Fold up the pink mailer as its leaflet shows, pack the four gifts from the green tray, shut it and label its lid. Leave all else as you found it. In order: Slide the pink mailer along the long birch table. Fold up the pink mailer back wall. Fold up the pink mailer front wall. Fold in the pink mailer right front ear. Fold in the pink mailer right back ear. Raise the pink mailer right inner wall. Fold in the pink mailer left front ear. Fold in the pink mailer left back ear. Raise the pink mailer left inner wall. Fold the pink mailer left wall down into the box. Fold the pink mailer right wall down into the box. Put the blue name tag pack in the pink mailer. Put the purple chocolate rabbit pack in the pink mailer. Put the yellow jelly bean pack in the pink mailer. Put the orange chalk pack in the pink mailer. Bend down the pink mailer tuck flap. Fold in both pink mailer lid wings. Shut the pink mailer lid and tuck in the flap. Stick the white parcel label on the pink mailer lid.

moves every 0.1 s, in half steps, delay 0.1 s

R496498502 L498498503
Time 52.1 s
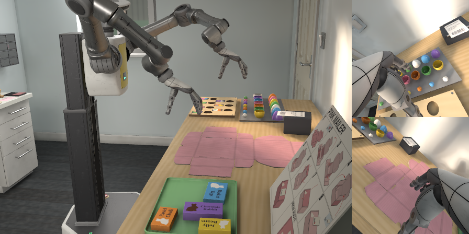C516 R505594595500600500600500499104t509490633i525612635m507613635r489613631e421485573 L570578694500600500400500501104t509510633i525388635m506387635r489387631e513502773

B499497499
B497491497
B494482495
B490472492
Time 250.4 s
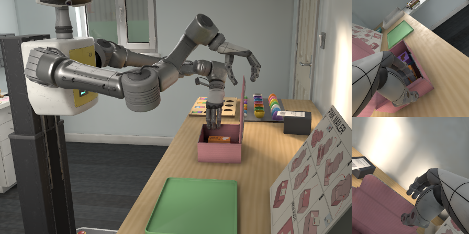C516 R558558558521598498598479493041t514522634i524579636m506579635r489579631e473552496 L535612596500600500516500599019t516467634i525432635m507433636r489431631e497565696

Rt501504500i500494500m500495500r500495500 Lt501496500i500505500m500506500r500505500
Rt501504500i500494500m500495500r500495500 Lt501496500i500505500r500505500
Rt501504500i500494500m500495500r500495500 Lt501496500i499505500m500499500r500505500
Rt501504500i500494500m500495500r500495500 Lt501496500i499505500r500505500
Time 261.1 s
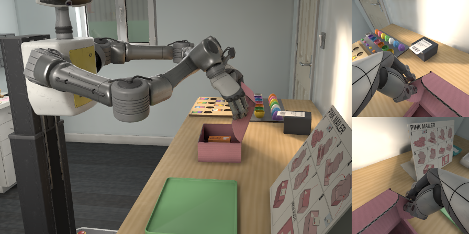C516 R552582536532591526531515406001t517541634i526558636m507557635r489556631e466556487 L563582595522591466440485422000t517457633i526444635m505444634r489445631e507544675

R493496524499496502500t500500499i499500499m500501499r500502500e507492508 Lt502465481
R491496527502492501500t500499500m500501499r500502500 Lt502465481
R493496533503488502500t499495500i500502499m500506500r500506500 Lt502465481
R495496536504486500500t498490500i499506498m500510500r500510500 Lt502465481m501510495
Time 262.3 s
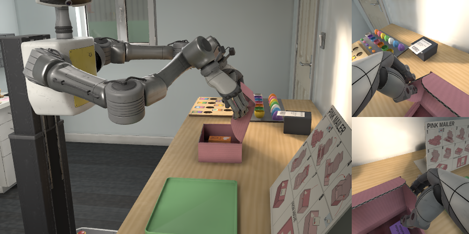C516 R548579541523588541556522420058t513515634i523593633m507586635r489587631e461556480 L563582595522591466439485422000t517457633i526444635m508444635r489445632e507544675

R490478425517450498500i502496502 Lt502465481
R486476416518444497500i502494502e427484431 Lt502465481
R507490428518438497500e452494459 Lt502465481
R537516452518434497500e498506499 Lt502465481
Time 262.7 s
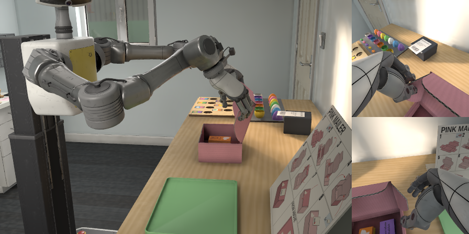C516 R547575526505582557582529451056t513515634i525587635m507587635r489588631e448554467 L562582594522591466439485422000t517457633i526445634m507444635r488445632e507544675

R563540474517434498500 Lt502465481
R575548485517434498500 Lt502464481
R564546500513444498500 Lt502464481
R547540515509460496500 Lt502464481
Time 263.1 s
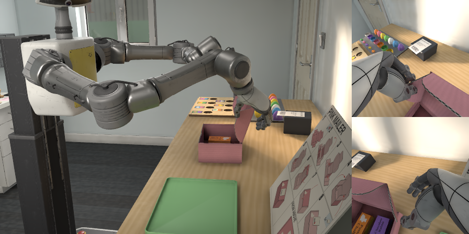C516 R559584522478575563595532495056t513515634i525587636m507587635r489588631e459555478 L563582594521591466439485422000t517457633i526445634m507444635r488445632e507544675

R529530530505476496500 Lt502464481
R512522539 Lt502464481
R503510534 Lt502465481
R499504518 Lt501464481
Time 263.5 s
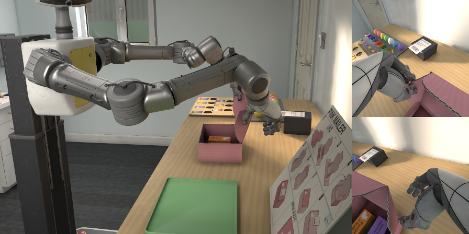C516 R563589528472574562595531507056t513515634i525587636m507587635r489588631e465557485 L562582594521591466439485422000t517458633i526445634m507444635r488445632e507544675

Lt501464481
Lt501464481
Lt501464481
Lt501464481
R496498502 Lt501464481
R495496504 Lt501464481
Lt501464481
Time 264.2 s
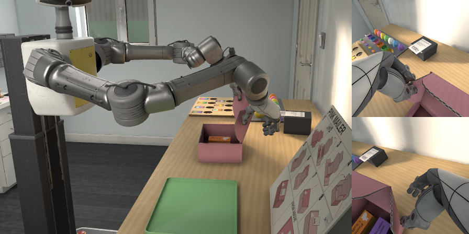C516 R563589529472574561595530506056t513515634i525587636m507587635r489588631e465557485 L563582594521591466439485422000t517458633i526445634m507444635r488445632e507544675

Lt501465481
Lt501465481
Lt501464481
R495498504t500502500i500498500m500498500r500498500 Lt501464481
R486496508500498500500t501505500i500495500m500495500r500495500 Lt501465481
R476492514i500495500m500495500 Lt501465481
R471490523498500499500t501504500i500495500m500495500r500495500 Lt501464481
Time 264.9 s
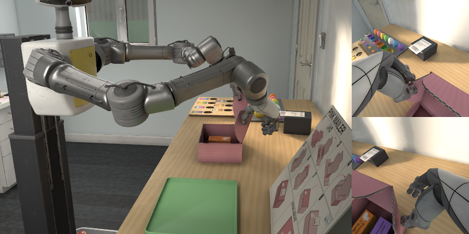C516 R562589530472574561595531507049t513518634i525583636m507584635r489584631e463558484 L563582595521591466439485422000t517458633i526445634m507444635r488445632e507544675

R470492532497504498500t501503500i500495500m500495500r500496500 Lt501464481
R477492540496506500500t500503500i500495500m500495500r500496500 Lt501465481
R484494544496506500500t500503500i500494500m500495500r500496500 Lt501465481r500509496
R494498543496506500500t500503500i500494500m500495500r500496500 Lt501465481
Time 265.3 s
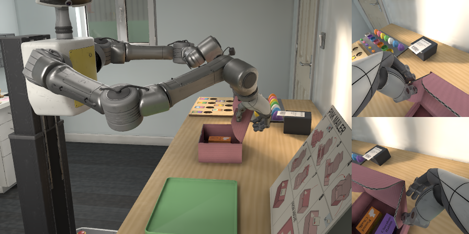C516 R557588536474576560595530503038t514523634i525577636m506577635r489579631e461559481 L562582594521591466439485422000t517458633i526445634m507444635r488445632e507544675

R502502533495506501500t500503501i500499500m500495500r500496500 Lt501465481
R506502526495506501500m500495500r500496500 Lt501465481
R505504519496506500500t501505500m500495500r500496500 Lt501465481
R505504515496506500500t500500499m500495500r500496500 Lt501465481
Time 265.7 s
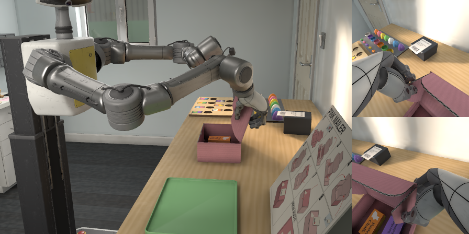C516 R558588542476578558595531498032t514525635i525575636m506571635r489574631e462560483 L563582595521591466439485422000t517458633i526445634m507444635r488446631e507544675

R505504512496504500500m500495500r500496500 Lt501465481
R506502510496504500500m500495500r500496500 Lt501465481
R505504507497504501500m500495500r500496500 Lt501465481
R504504505497504501500m500495500r500496500 Lt501465481
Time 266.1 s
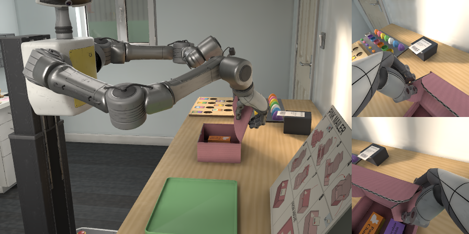C516 R559589544478579557595531494031t514523634i525575636m506565636r489569631e464559485 L563582595521591466439485422000t517458633i526445634m507444635r488446631e507544675

R502504504496504500500t500500501m500494500r500496500 Lt500465481
R502502501496504500500i500499500m500499500r500496500 Lt500465481r501509495
R502502501498504499500t502519497i499490498m500497498 Lt500465481
R501502503498504499500t504535489i498482495m500494496 Lt500465481
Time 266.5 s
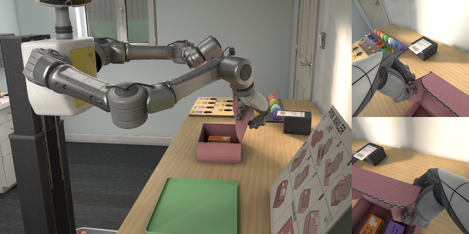C516 R560590544479580555595531491030t514521635i525574636m507561636r489564631e464559485 L563582595521591466439485422000t517458633i526445634m507445635r488446631e507544675

R499500502t504540484i498479492m499489494 Lt500464481i494519490r501508496
R497498501t501526489i499487495m499487493 Lt500464481m499508496
Rt500521491i499487495m499482492r500497500 Lt500464481
Rt500521491m499481492r500495500 Lt500465481
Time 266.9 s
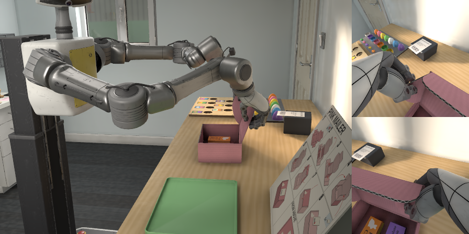C516 R561591544480581555595530490001t518542630i524560632m506559634r489563631e464559485 L563582594521591466439485422000t517458633i525444635m506445635r488446631e507544675

Rt500523490i498486495m500481492r500494500 Lt500465481
Rt500525489i498486495m500480491r500495500 Lt500465481
Rt500526489i498485494m499480490r500496500 Lt499474488i497513494m500506497r501505497
Rt500528488i499484493m499479489r500494498 L495496497t499492497i499504498m500502499r500502499
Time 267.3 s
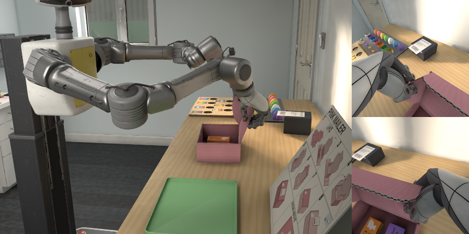C516 R561591544480581555595530490001t517540632i523558633m506556636r489557631e464559485 L562582594521591466439485422000t517458633i525444635m506445635r488446631e507544675

Rt500529487i499485493r500494497 L492494493t500501500i500499500m500499500r499500500
Rt500530487m498481489 L489494487r500499500
Rt500531486i495488494r500496498 L487494483500502500500m500499500r500499500
Rt500531486r500497499 L484494479497506501500t500501500i500500499m500499500r500498500
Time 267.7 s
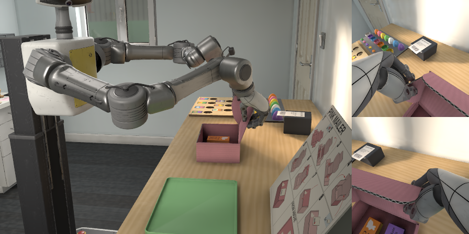C516 R561591544480581555595530490001t517538632i526556633m507555636r489554631e464559485 L561582593521591466439485422001t517459634i526441635m506443635r488445631e508544674

Rt500531486 L482494476497508501500t499503500i499499499m500497500r500496500
Rt499531486 L482494471496512500500t499508500i499496499m500492500r500491500
Rt499530486i497487493r500496498 L481494469496514500500t498510500i499493498m500488500r500488500
Rt499530486 L482496471495512501500t498512500i499491498m500487500r500487500
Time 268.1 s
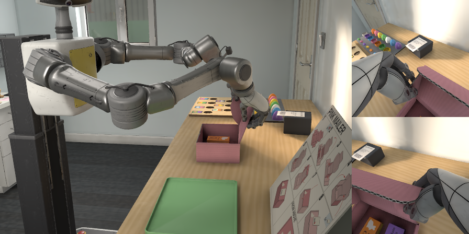C516 R561591544480581555595530490001t517539632i524556633m507555636r489555631e464559485 L559581588519591463435483426014t516465634i526431636m506437635r488438631e508545672

Rt498530486 L484496479496512502500t498511501i498491498m500488501r501486500
Rt498530487 L487496499495516501500t498510500i498491498m500489500r501488500
Rt498530487 L490494517495518501500t498510500i499491498m501489500r500488500e492496542
Rt497530487 L497494530493520501500t499509500i500491499m501490500r500490500
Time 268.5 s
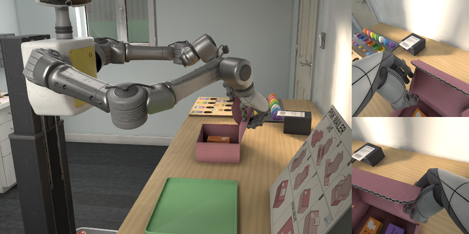C516 R561591544480581555595530490001t517538632i521556632m507555636r488554631e464559485 L556580585515590459429481432041t514477634i524416634m506423635r489423631e508545673

Rt497530487 L504490537493524501500t499505500
Rt497530486m498481488 L513486554489534503500i501498501m500497500
Rt496530486 L518480570486546504500i501503502
Rt496530487 L518476582482554503500i501506502
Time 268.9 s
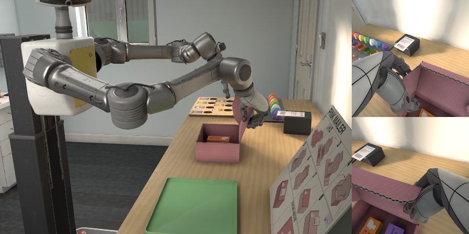C516 R561591544480581556595530490001t517538632i521556632m507554636r488554631e464559485 L557579592506588452419477446058t513485634i524407633m507413635r489413631e505544686

Rt496530487 L522480579480560502500
Rt495530487 L540504551481564505500
Rt495530487 L562530517483566506500
Rt494529487 L573548493483566506500
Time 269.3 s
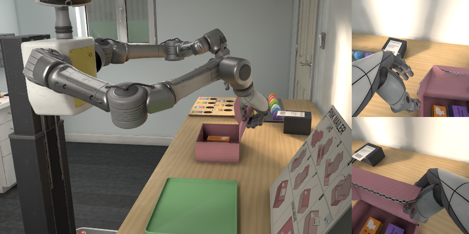C516 R561590545480581555595530490001t517538632i521556632m507554636r488554631e464559485 L561576606482581444405470487056t513485634i525413635m507413635r489413631e497545704

Rt494529487 L572550483484562504500
Rt494529487 L552544474487548502500
Rt494529487m498481488 L529534466493532501500
Rt493530487 L507524460496516500500
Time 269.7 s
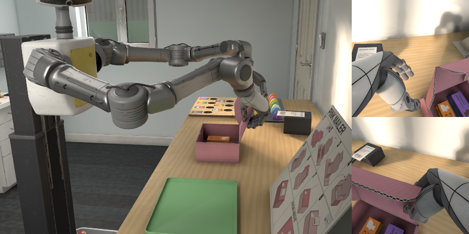C516 R561591544480581555595530490001t517538633i521556632m507554636r488554630e464559485 L575586603454573450412467533056t513485634i525413635m507413635r489413631e503551688

Rt493530487 L495516460
Rt493530487 L493508475
Rt493530487
Rt493530486m498480487
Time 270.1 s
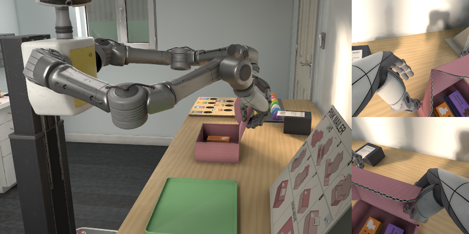C516 R561591544480581555595530490001t517538633i521556632m507554636r488554630e464559485 L575590597452573451413468538056t513485634i525413635m507413635r489413631e504553684

Rt493530486
Rt493530487 L494498499t500498500i500502500m500502500r500502500
Rt493530487 L485496494502504501500t501495500i500505500m500505500r500505500
Rt493530487 L474494490502506501500i500505500
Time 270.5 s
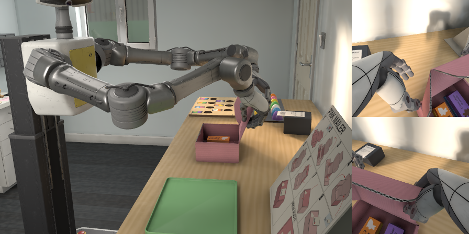C516 R561591544480581555595530490001t517538633i521556632m506554636r488554630e464559485 L575590596452573451413468537054t513484634i525414635m507414635r489414631e504553684

Rt493530487 L466492483502504501500t501496500i500505500m500505500r500505500e500496500
Rt493530487r501496498 L464490479503498499500t501496500i500505500m500505500r500505500e499494506
Rt493530487 L464490470503496499500i500505500m500505500e500496500
Rt493530487 L467494465505494499500t500497500i500505500m500505500r500504500e502498492
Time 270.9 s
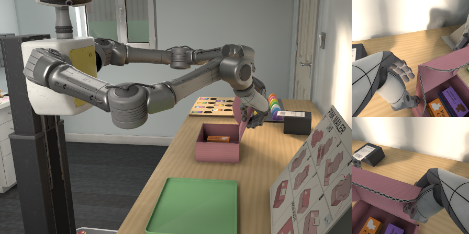C516 R561591544480581555595530490001t517538633i521556632m506554636r489554630e464559485 L568588592451574453413467537039t514477634i525422635m507422635r489421631e504552686

Rt493530486r500497498 L479498465505494499500t500497500i500505500m500505500r500504500e505496482
Rt493530486 L488500468505492499500t500497500i500505500m500505500r500504500
Rt493530486m498480486 L496502475505494499500t501497500i500500499m500505500r500504500
Rt493530486r500498499 L498504480505494499500t501496500i500499500m500505500r500504500
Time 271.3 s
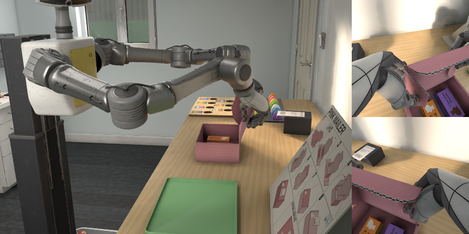C516 R561591544480581555595530490001t517538632i521556632m506554636r489554630e464559485 L566588586454576454411466532031t514475634i525427635m507428635r489426631e505551683

Rt493530486 L499504486t500501500m500505500r500504500
Rt493530486 L500504488504496498500m500505500r500504500
Rt493530486 L500504491504496498500m500505500r500504500
Rt493530486 L502504492504494498500m500505500r500504500
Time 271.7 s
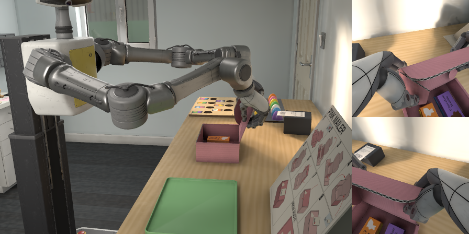C516 R561591544480581555595530490001t517538632i521556632m507554635r489554630e464559485 L566589583456578455410466529031t514477634i525425636m507434635r489431631e505550681

Rt493530486 L503504495503494499500i500501500m500501500r500504500
Rt493530486 L502504497503496499500t502482497i499510498m500503498
Rt493530486m498479486 L501504498503496499500t503467490i498518495m499507496
Rt493530486 L501504498503496499500t504460484i498521492m499510495
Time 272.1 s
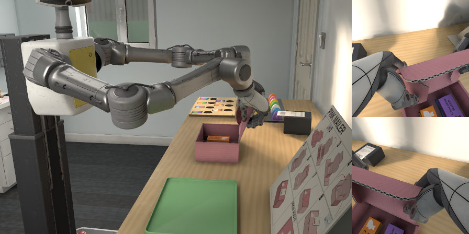C516 R561591544480581555595530490000t517538632i521556632m506554635r489554630e464559485 L567590582458579455409466525020t515470633i524431634m507437635r489435631e506550680

Rt493530486 L500502500503498499500t501476490i499511495m499510495
R496496500499500497500t493530486 L496498502502500497500t498490497i500508498m500511496r500503500
R485494503497502489500t493530486 L488496505498500487500t498489497i499509498m500512496r500504500
R472494505494504478500t493530486e468516468 L478496506495500476500t499484494i499511496m500513495
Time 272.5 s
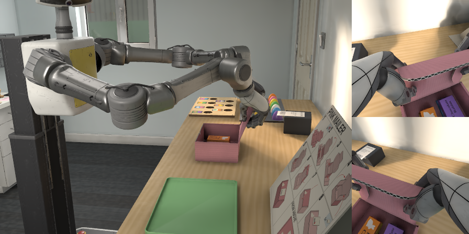C516 R560591544483582555596528489000t517538632i521556632m506554635r489553630e463560484 L567591582461581455408469524002t517458631i524440633m506441634r489438631e506550681

R460492509494504467500t493530486 L467494509492500466500t499479491i499512495m499513494
R455494511492504461500t493530486 L460496509492500458500t499477489i499512494
R456498509493504459500t493530486 L460498509490500457500t500474489i498516494m499516493r500502500
R460502509493502459500t493530487 L463502509490500457500t499475489m500517492r500504500
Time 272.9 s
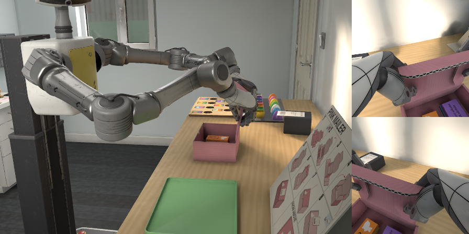C516 R553589546506586551599501486000t517539632i521556632m506554635r489553630e452567475 L561590583484586451403497525001t517458631i524440633m505441634r489440631e501556693

R463504509493500459500t493529487 L463504509490500457500t499475489i498516493r500504500
R463508509492500458500t493529487 L461508508492500458500t499473488i497517492m501518491r500504500
R466512508492500458500t493529487 L462514506492500458500t499473488i497516492m500517491r500506497
R467518506492500458500t493529487 L462518506490500457500t499473487r500507497
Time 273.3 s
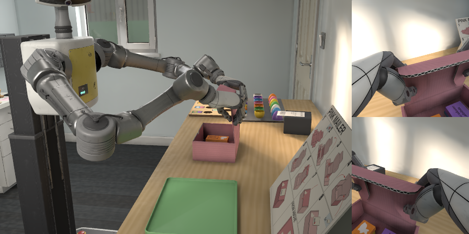C516 R547589547532583546595471487000t517539632i521556632m506554635r489553630e441581472 L555590585510584446407527524001t517459632i523441633m505443635r489442632e493570700

R468520507492500458500t493530487 L465520505490500457500t499473487
R469524505492500458500t493530487 L466524503490500457500t498473487m501517490r500505498
R473528503492500458500t493529487r500499500 L468526503490500457500t498473487e438602499
R475530504492502461500t493530487 L471530502491500460500t498473487r500505498e432602494
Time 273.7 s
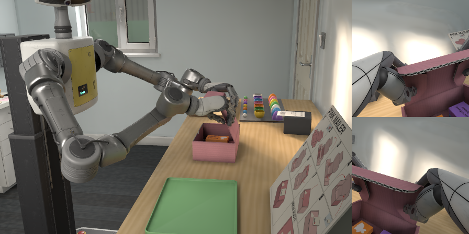C516 R542591549552574542584447489000t517539632i521556632m506554635r489553630e432594475 L550592586532574441418553522000t517459632i525442633m505443635r489443631e485585702

R480530502495502465500t493529486m498479485 L474528501493500464500t497473488e432596486
R487528502495502472500t493529486 L481526501494498471500t497473488e437582480
R496522500497500485500t493530486r500498499 L490520497t497473488m500517490r501506497e461550484
Rt493530486 L498512496499500495500t497473488
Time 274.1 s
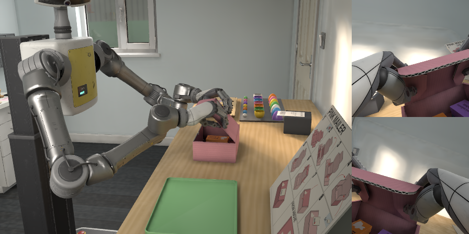C516 R538594549568562539569429492000t517538632i521556632m506554635r489554630e420611483 L546595587548562438433572519001t517459632i525442633m505443635r488443631e472603701

R504510498500502500500t493530486 L502508497t496473487
Rt493530486i501488494 Lt496473488m499516491r500505498
Rt493530486m498478485 Lt496473488
Rt493530487i500489495 Lt496473488m499517491
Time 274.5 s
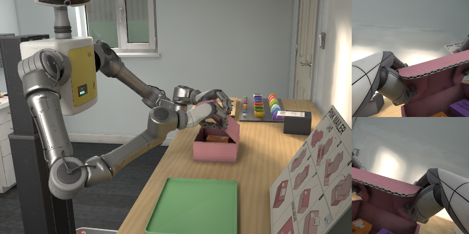C516 R538595549569561539568428492000t517538632i524556632m507554635r489554630e418613485 L546595587549561437434573519001t517459632i525442633m505443635r489443631e470605700

R500500500500500500500t493530487i498492497 L500500500500500500500t495473488m501517490
Rt493530487 Lt495473488m500517490
R500500500t493530486 Lt495473488
Rt493530486i498490495 Lt495473487
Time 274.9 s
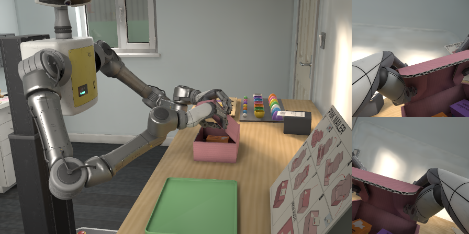C516 R538595549569561539568427492001t517538632i524556633m506554635r489554630e418613485 L546595587549561437434573519001t517460632i525442633m507443635r489444631e470605701

Rt493530486 Lt495473488m499516491
R497498501500500500500t493530486 L497498501500500500500t494473488
Rt493530487i499489495 Lt494473488r500505497
Rt493530487 Lt494473488m499517490
Rt493530486 Lt494473488
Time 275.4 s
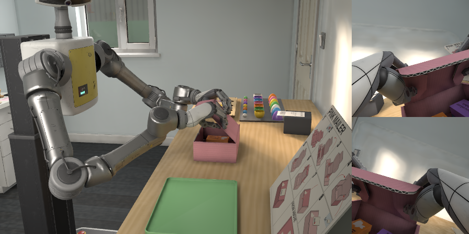C516 R537594549569561539568427493000t517538632i524556633m506554635r489553630e418613485 L546595587548561437434573519001t517460632i525442633m506443635r489444631e470605701

R500500500t496521492i499493496m499485490r500499499 L500500500t496481492i497511495m499512493r500503499
R503504499t498506498i500498499m500495497r500499500 L501504498t498494498i499503499m498504498r500501500
R504508500501502503500t500499500i499500500m501500500r500501500 L502508497501498503500t500501500i501500500m499500500r500499500
R504510500i500501500m500501500 Li501499500m500499500
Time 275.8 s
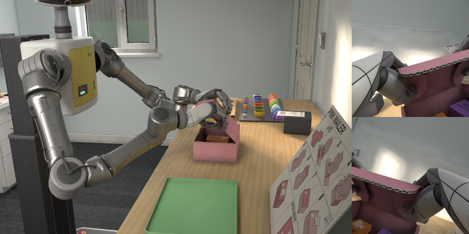C516 R538595549569561539568427493002t517537632i524557633m507555635r489554630e418613485 L546595587549561437434573519002t517460632i525441633m506443635r489443631e470605701

Rr500501500 Lr500499500
Rt500500499i500501500m499500500r500501500 Lt500500499i500499500m499499500r500499500
Rt500498499i500503500m500502499r500504500 Lt500502500i500497500m499497500r500497500
Rt499493501i500510502m500510500r500505499 Lt499508501i500491501m500491500r500490500
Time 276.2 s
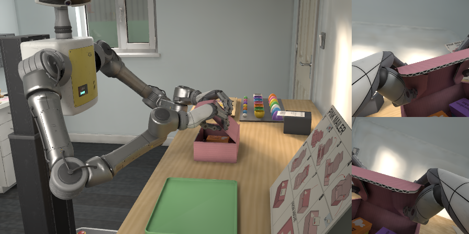C516 R538596549569562538569428492007t516535632i524559633m506557636r489556630e418613485 L546596586548561438433572519007t517463632i526439634m506440636r489441631e470605700

Rt498489502i500517502m500517499r500520501 Lt498513502i500484501m500487499r500484500
Rt497485502i500521501m500516498r500522501 Lt497517501i499480500m501481498r500482500
Rt497483500i500520500m500516499r500516500 Lt497518501i499480500m501479498r500486500
Rt497483499i501512500m500512500r499512500 Lt497518499i498481499m501487500r500489500
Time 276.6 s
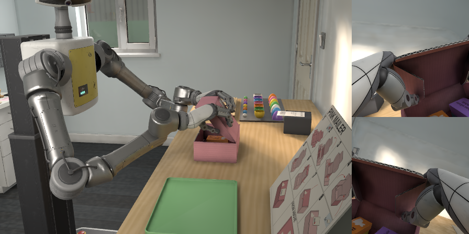C516 R538596549569562538569428492046t513518634i524583635m506577634r489579631e418613485 L546596586548562438433572519049t513482634i525416634m506418634r489420631e470605700

Rt497483498i501507500m500511501r499510500 Lt497518498i498483498m500493501r500490500
Rt499493500i501506501m500510501r500510500 Lt498511499i498484498m500495501r500490500
Rt499497501i500508501m500510501r500510500 Lt499504501i499486499m500492501r500490500
Rt499497501i500510500m500510500r500510500 Lt500502501i500488499m500490500r500490500
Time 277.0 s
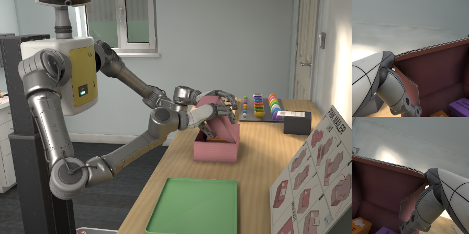C516 R538596549569562538569428492071t511504633i525592635m506590635r489590631e418613485 L546596586548562438433572519079t511498633i523396633m506409635r489409631e470605700

Rt499493500i500512499m500510500r500511500 Lt499504500i500490499m500490500r500489500
Ri500508500r500507500 Lt499505500i501492499m500491500r500491500
Ri500503500 Li501497500
Rt500499500 Li501502502
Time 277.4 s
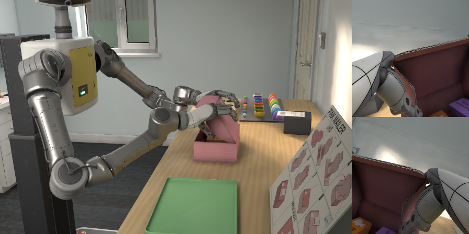C516 R538596549569562538569428492089t510497634i525605635m506601635r489602631e418613485 L546596586548562438433572519097t510503633i523382632m506397635r489396631e470605700

Rt500503500 Li501505503
Rt500509501i500496501m500498500 Li501506503
Rt501516501i499493501m500496500r500495500 Lt500496501i501508502m500501500r500501500
Rt500501500i500499500m500501500r500501500 Lt500488501i500510502m500503500r500503500
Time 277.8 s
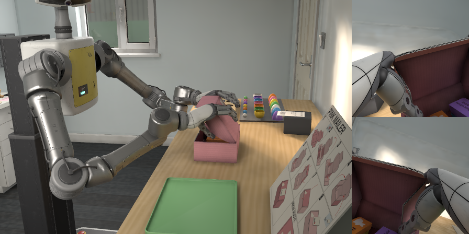C516 R538596549569562538569428492080t511503634i525600636m506599635r489601631e418613486 L546596586548562438433572519095t510504634i525389635m506396635r489396631e470605700

Rr500502500 Lt501480501i499511502m500505500
Rt499493499 Lt501477501i499509502m500506500
Lt499486501i500504501m500502500
R496498500502500501500 L497496501500500500500t499493500i500501500m500501500r500503500
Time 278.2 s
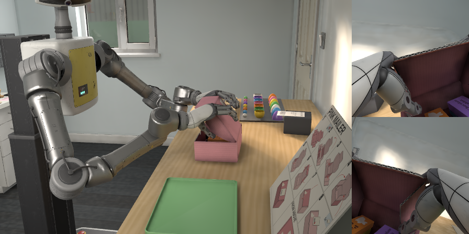C516 R538596549569562538569428492086t510500634i525602636m506602635r489603631e418613485 L546596586548562438433571519076t511493635i524399637m506401635r489398631e470605700

R494498499502500504500 L496498502501500503500t498498500i501499499m500499500
R495496497501500507500t500501500 L495496504501500505500t498500500i501498499
R495496497501500510500 L494496506503498506500t498502499i501497499m500498500
R494496494500502512500 L496494507504498509500t498502499
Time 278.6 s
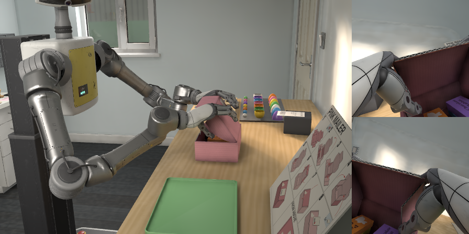C516 R538596548566564539572432491086t510500633i525602636m506602635r489603631e419611483 L546596587546564438430568519081t511496634i525396636m506400635r489401631e472603702

R493496492499502513500 L497494510506498513500t498502500i500498500
R495494488498504520500 L499494513509496517500t499500500i499502500m500502500r500503500
R496492486498506524500 L502494517511494520500t499505500i499501500m500496500r500494500
R498490480497508530500 L507492520516492525500
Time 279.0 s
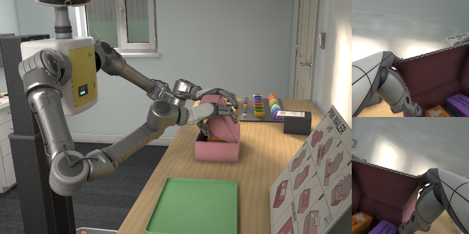C516 R537596546558573537580441489086t510500633i525602636m506602635r489603631e423603477 L546596590539572443422559521084t511498634i525397636m506400635r489401631e477594705

R500490475495506534500 L510490522520492530500e552414514
R506488469493506540500 L517488523522494533500e555400508
R513486466493506544500 L525488526522494538500e554394503
R519486467496504548500 L532486525522496542500
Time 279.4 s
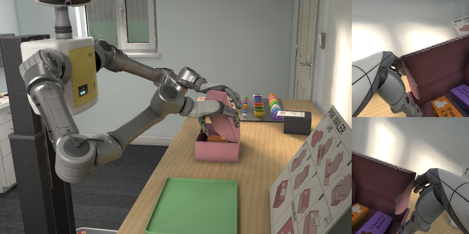C516 R537595541541585532591461487086t510500633i525602636m506602635r489603631e429592471 L548595594526585454411540523090t510502634i524396636m506396635r489395631e485581707

R522484466499502546500 L534490522519498543500
R519470467500502528500e536424486 L532490513515500538500
R512448470 L528494504511502534500
R511412481 L534496501511504541500
